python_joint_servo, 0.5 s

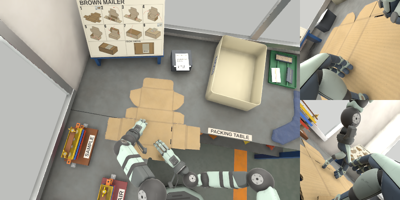R joints 79 8 51 95 -45 50 -101, 518 136 872, 56 44 -70, 59 38 71, 75, tips 11 -3 105, 17 84 105, 3 85 105, -10 86 102. L joints 103 -8 -41 67 -52 9 -5, 632 220 835, 1 1 -100, -85 52 -1, 56, tips 12 -5 104, 18 -74 105, 3 -73 105, -10 -74 102. Torso joints 709. Base. Camera 458 186 1827, 33 -2 -94, -8 -100 0
right.servo_j([1.371, 0.137, 0.889, 1.657, -0.792, 0.871, -1.763])
right.gripper.move(0.075)
right.move_thumb(0.011, -0.003, 0.105)
right.move_index(0.017, 0.084, 0.105)
right.move_middle(0.003, 0.085, 0.105)
right.move_ring(-0.010, 0.086, 0.102)
left.servo_j([1.798, -0.145, -0.723, 1.170, -0.911, 0.152, -0.082])
left.gripper.move(0.056)
left.move_thumb(0.012, -0.005, 0.104)
left.move_index(0.018, -0.074, 0.105)
left.move_middle(0.003, -0.073, 0.105)
left.move_ring(-0.010, -0.074, 0.102)
torso.move(0.709)
base.move(0.000, 0.000, 0.000)

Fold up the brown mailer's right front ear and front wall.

right.servo_j([1.296, 0.188, 0.707, 1.823, -1.111, 0.668, -1.962])
right.gripper.move(0.080)
right.move_thumb(0.015, -0.007, 0.104)
right.move_index(0.018, 0.085, 0.105)
right.move_ring(-0.011, 0.086, 0.102)
left.servo_j([1.790, -0.143, -0.720, 1.169, -0.908, 0.155, -0.083])
left.gripper.move(0.057)
left.move_thumb(0.014, -0.005, 0.104)
left.move_index(0.018, -0.073, 0.105)
left.move_middle(0.003, -0.075, 0.106)
